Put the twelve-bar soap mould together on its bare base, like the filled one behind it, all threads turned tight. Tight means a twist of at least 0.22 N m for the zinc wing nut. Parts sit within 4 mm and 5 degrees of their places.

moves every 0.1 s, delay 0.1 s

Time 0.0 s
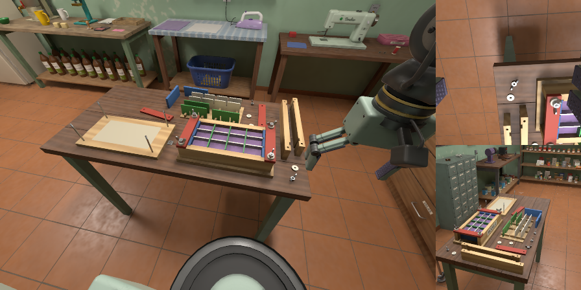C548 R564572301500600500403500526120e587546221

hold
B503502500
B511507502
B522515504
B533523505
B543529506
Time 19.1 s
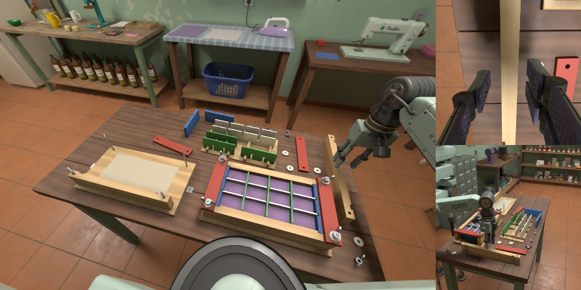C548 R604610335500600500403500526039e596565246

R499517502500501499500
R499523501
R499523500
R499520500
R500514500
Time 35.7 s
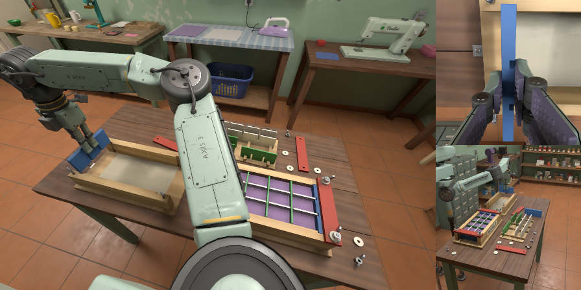C548 R396600343499600500597501475011e486545329

R500500501500500499500
R501501501500500498500
R501503500
R500504500
R500505500
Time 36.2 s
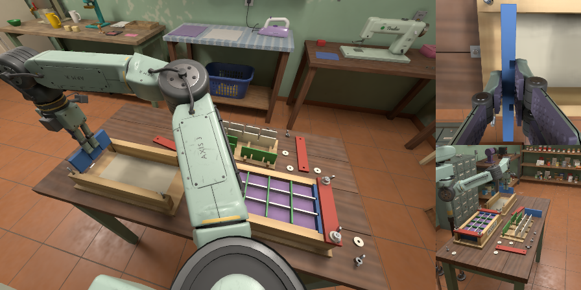C548 R397601343501600500597499475011e485546329

R500505500
R500505500
R500505500
hold
hold
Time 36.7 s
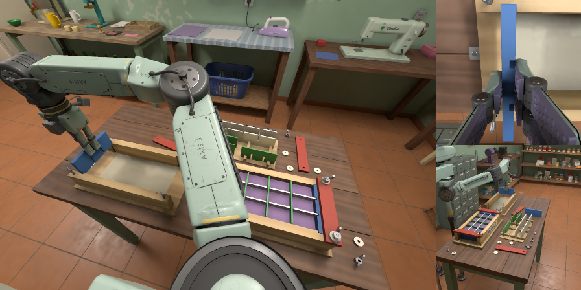C548 R396604343501600500597499475011e485547330

hold
hold
R500511500
R500522500
R500528500
R500525500
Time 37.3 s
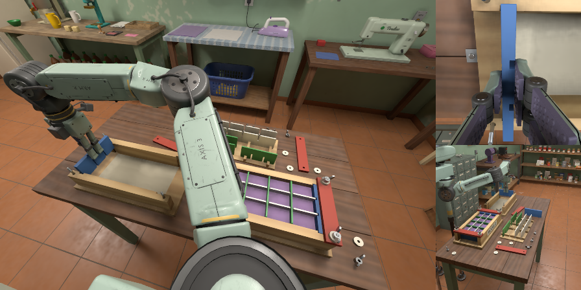C548 R396610343501600500597499475011e485549330

R500518500
R500512500
R500505500
hold
hold
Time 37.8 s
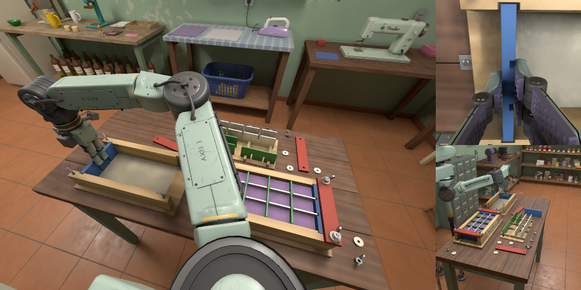C548 R396617343501600500597499475011e485553332

R500500500500501500515
hold
R500500500500500500500
hold
hold
hold
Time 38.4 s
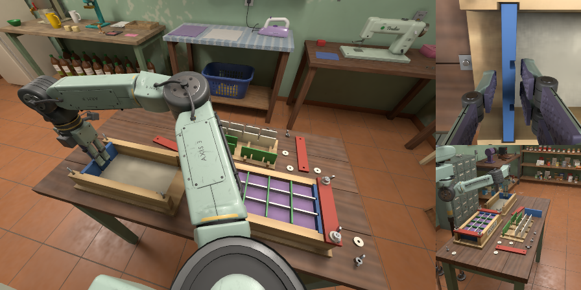C548 R396617343501600500597499475026e485553332

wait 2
R501488501
R504477504
R517476514
R531483524500501500500
R539492531
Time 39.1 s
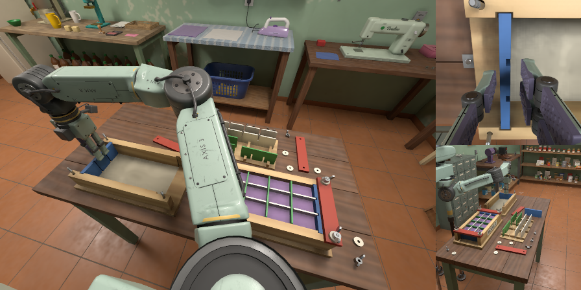C548 R399610345501600501597499475026e488549331

R542497534
R543500534500501500500
R543500534
R544500535
R542500534
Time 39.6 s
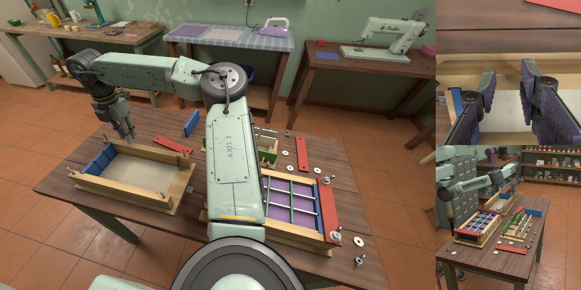C548 R421608363501600500596499473026e506549333

R542500534500501500500
R542500533500501500503
R543500534500501500500
R543501534500501500500
R542501534
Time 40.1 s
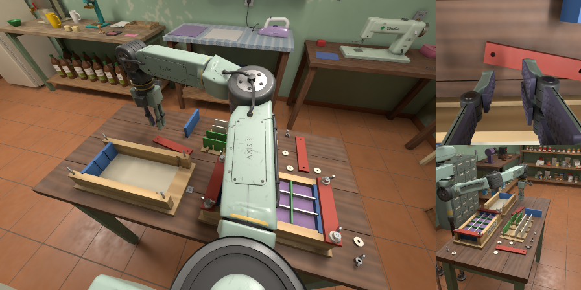C548 R443608381500600500596500472029e519550332

R542501534
R542502534500501500500
R540504532
R533507526
R521507517501501499500
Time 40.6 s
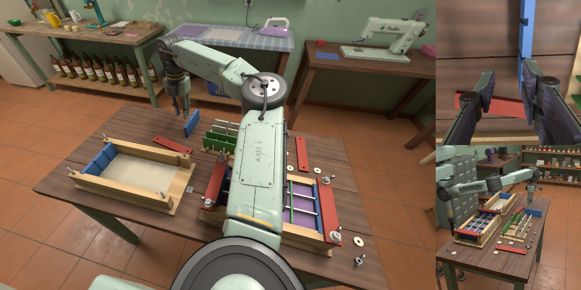C548 R465609399500600499596500471029e526553332

R510505508
hold
R500500500
hold
R500501500
R500507500
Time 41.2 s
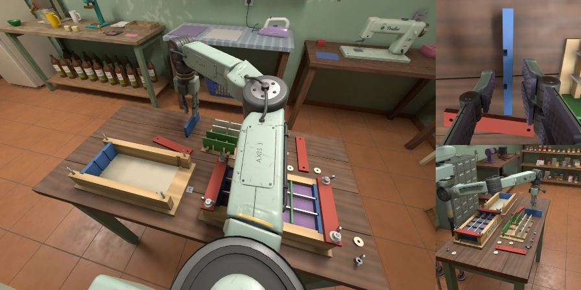C548 R471611403500600500595500470029e527555332

R500515500
R500521500
R500522500
R500518500
R500513499
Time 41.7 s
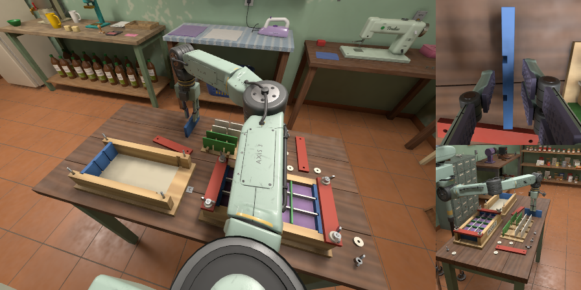C548 R471618403501600500595499470029e527558333

R500506500
hold
R500500500
R500500500500500500471
R500500500
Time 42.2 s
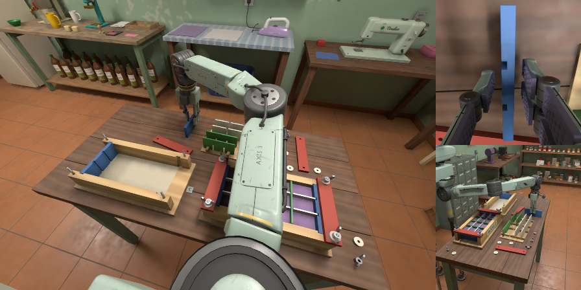C548 R471622403501600500595499470029e528560333

hold
hold
hold
hold
hold
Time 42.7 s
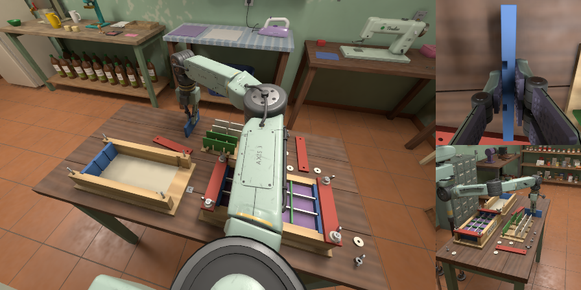C548 R471622403501600500595499470012e528560333

hold
hold
hold
R500488499
R499475496
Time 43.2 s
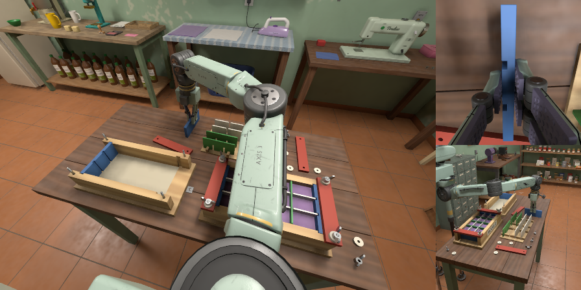C548 R471622403501600500595499470011e528560333

R498462487
R497458476500499500500
R496461465
R495469457
R494479452499499501500
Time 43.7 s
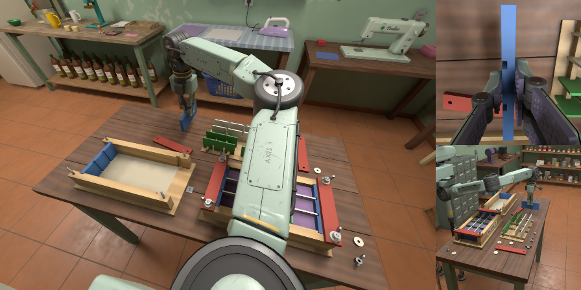C548 R470604394500600501596500471011e533550329

R494485448
R494492446499499500500e522493487
R493496446e520507493
R493499446498499500500e519509494
R494501445e516502492
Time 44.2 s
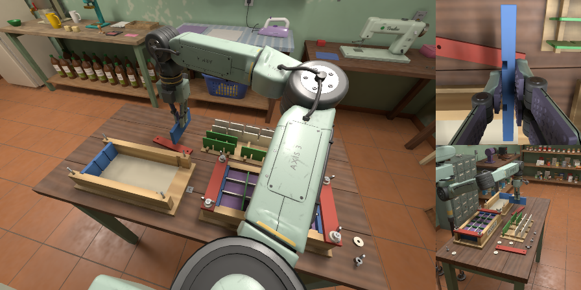C548 R467597367500600502596500472011e545544322

R494501444499499500500
R493502445499498500500
R493503447e508498494
R494504449e506512502
R495506458499499501500e503516505
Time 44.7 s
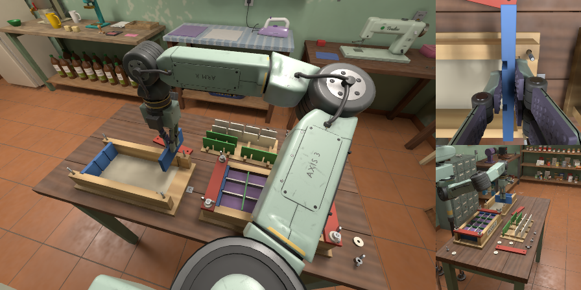C548 R464598339500600501597500474011e552543317

R496507471
R497505486
hold
hold
hold
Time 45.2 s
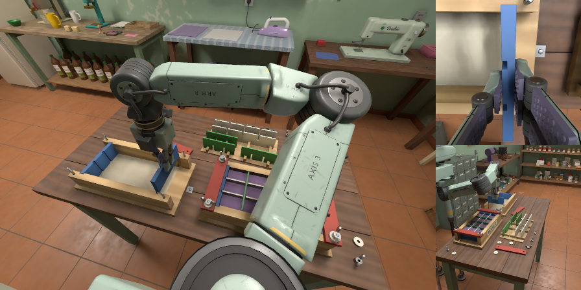C548 R462600326499600500597501475011e553546318

R500500500500500499500
hold
R500502500500500499500
R500504500
R500505500
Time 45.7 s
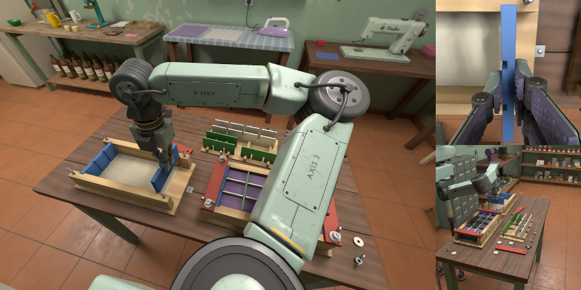C548 R462601326500600500597500475011e552546319

R500505500
R501505500
R501505500
R500504500
hold
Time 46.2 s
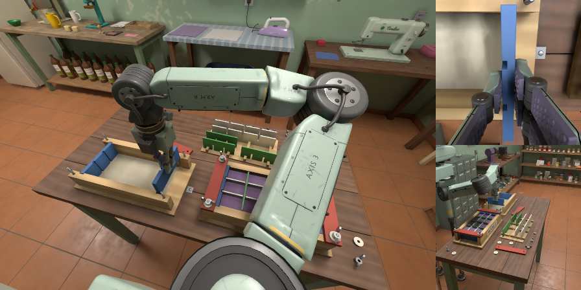C548 R462603326501600500597499475011e552547319

hold
hold
R500511500
R500522500
R500527500
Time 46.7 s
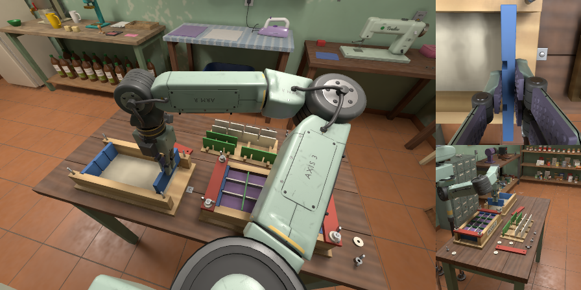C548 R462607326501600500597499475011e552548319

R500524500
R500518500
R501512500
hold
R500501500
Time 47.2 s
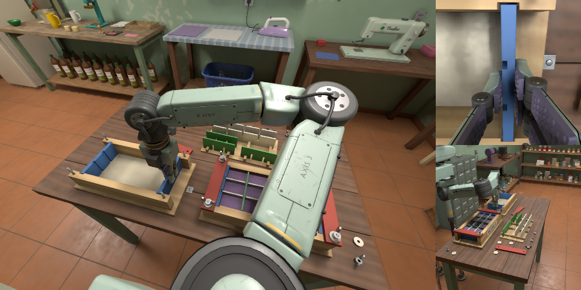C548 R463617326501600500597499475011e552552321

hold
hold
R500500500500500500515
hold
hold
hold
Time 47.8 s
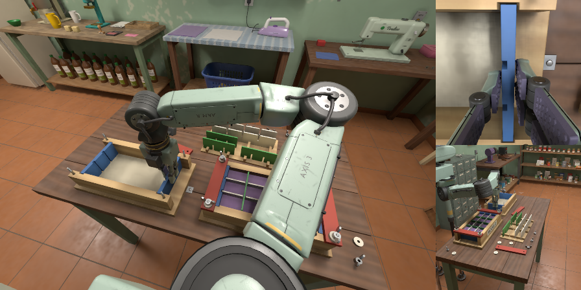C548 R462617326501600500597499475018e552552321

hold
hold
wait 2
R500487500
R502472502500499500500e502492496
R510462508500493500500e507492492
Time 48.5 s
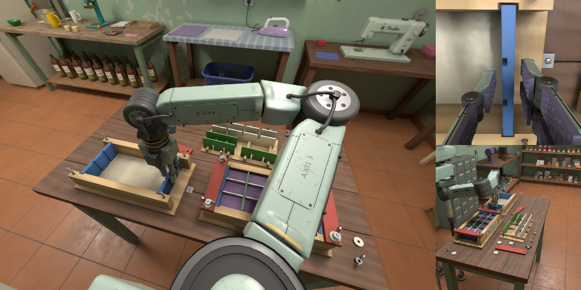C548 R462613326501600500597500475026e552552320

R521461517499486500500e514495488
R533473526499478500500e522506486
R540488532500473500500e526519487
R545497537500470500500e526514483
R546500538500469499500e525506480
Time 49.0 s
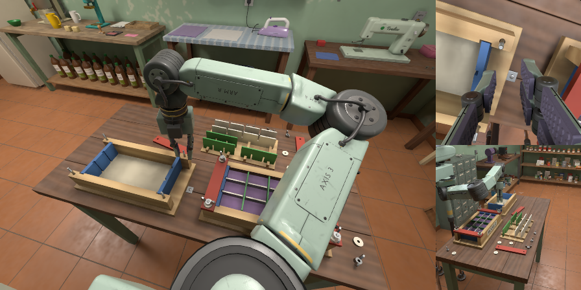C548 R477600338500600500600500510026e561553315

R546501537501469499500e520499480
R546501537501469499500e518498481
R546501537500469500500e514504486
R546501537500469500500e511502488
R545503536501469500500e508499490
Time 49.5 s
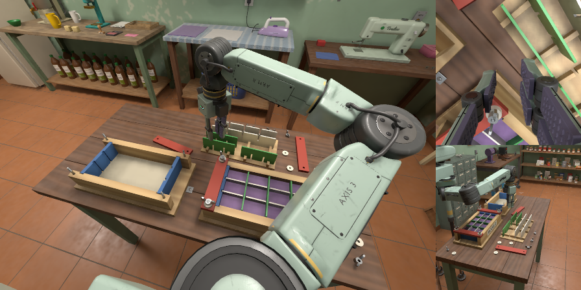C548 R501600358500600499579501561026e572555306

R544505536501469499500e506503494
R543509535501470499500
R541514534501472500500
R531518525501479500500
R518519515501487499500
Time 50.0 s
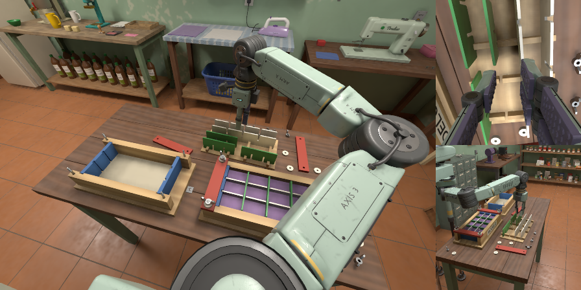C548 R523604376499600499538501593026e575559303

R507513507
hold
hold
R500500500500500500500
R500500500
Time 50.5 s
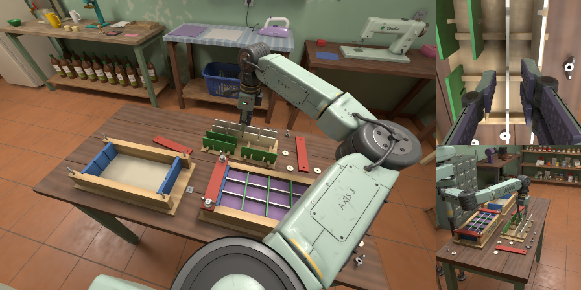C548 R526609378500600500530500595026e575562304

R500501500
R499507499
R499515499
R499521500
R500522500
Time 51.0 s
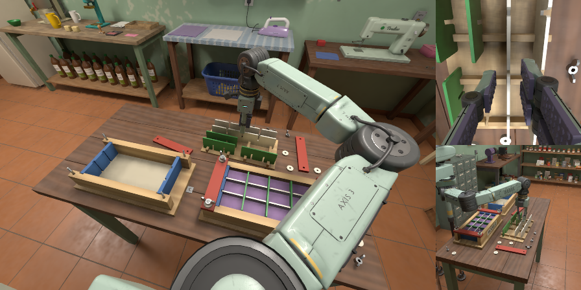C548 R526613378500600500530500595026e575563304

R500518500
R500513500
R500506500
hold
hold
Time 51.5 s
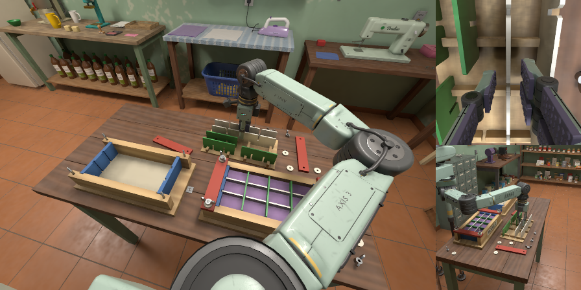C548 R526620378500600500530500595026e576567304

R500500500500500500474
hold
hold
hold
hold
hold
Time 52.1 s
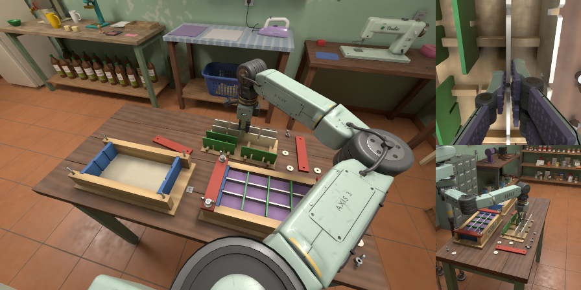C548 R526620378500600500530500595004e576567304

hold
hold
hold
hold
hold
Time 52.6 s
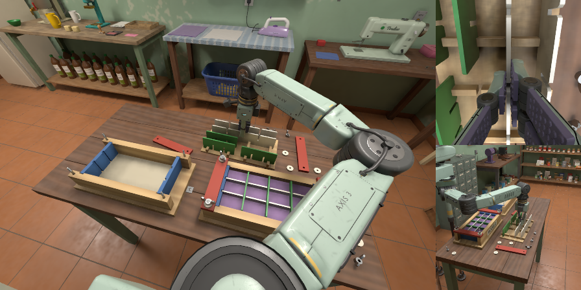C548 R526620378500600500530500595003e576567304

hold
R500489500
R499477500
R496463499
R491456496
R482454493e489464502
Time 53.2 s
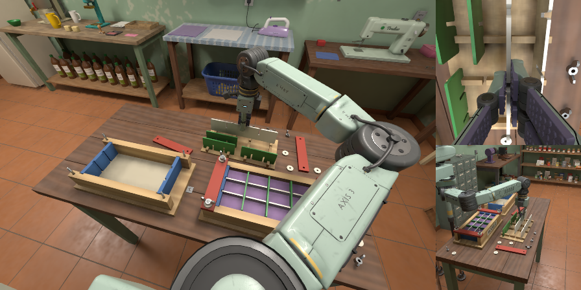C548 R525609378500600500530500595003e575563304

R472458489499499500500e487463502
R462466485
R455475482500499500500
R452483481500499500500
R450488480
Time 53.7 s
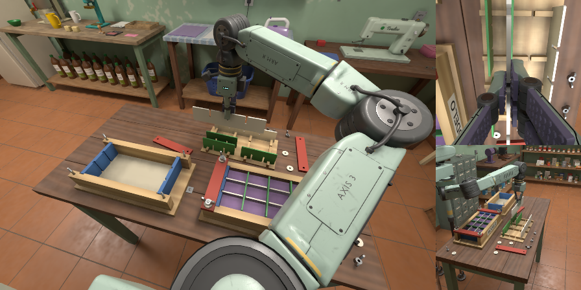C548 R507591370501600500529500596003e568548306

R448494480
R448497480500499501500e479499518
R450499480e478502519
R450500480
R449500481500499500500
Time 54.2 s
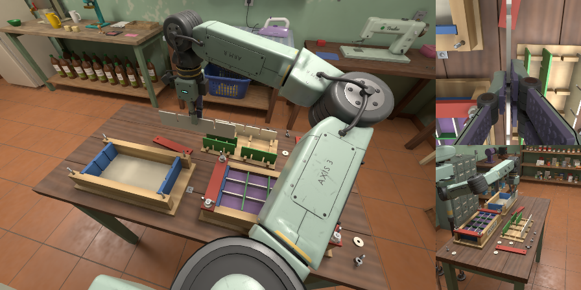C548 R480588360500600500528500596003e558545314

R448500480
R449501480
R449503480500499501500
R450505480
R449508480500499501500
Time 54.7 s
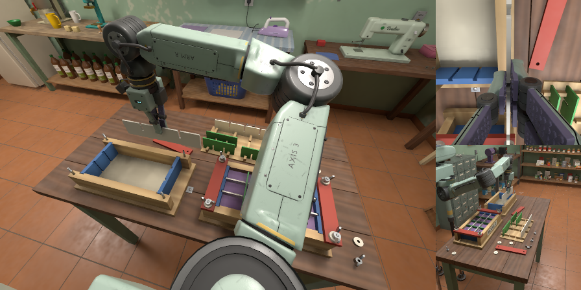C548 R453589349501600500526500596003e540541323

R452513481
R456519482500499501500e464512515
R470523488e475517513
R483522494
R495513498
